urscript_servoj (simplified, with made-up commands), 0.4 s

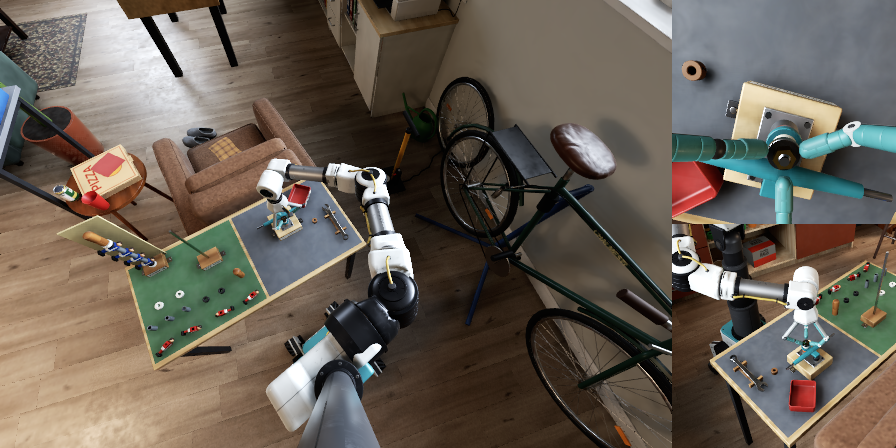R joints 71 39 -84 76 -104 80 150, 586 -186 84, 0 0 -100, 38 92 0, 30, tips 0 -21 168, 18 11 168, -18 11 167. Torso joints 404. Camera 37 -46 1167, 32 -26 -91, -63 -78 0
servoj([1.2380, 0.6843, -1.4658, 1.3249, -1.8097, 1.3899, 2.6107])
rq_move(212)
set_thumb([0.000, -0.021, 0.168])
set_index([0.018, 0.011, 0.168])
set_middle([-0.018, 0.011, 0.167])
set_torso([0.404])

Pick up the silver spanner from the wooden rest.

servoj([1.2703, 0.8295, -1.4835, 1.4833, -1.7964, 1.4282, 2.5601])
rq_move(211)
set_thumb([0.000, -0.022, 0.167])
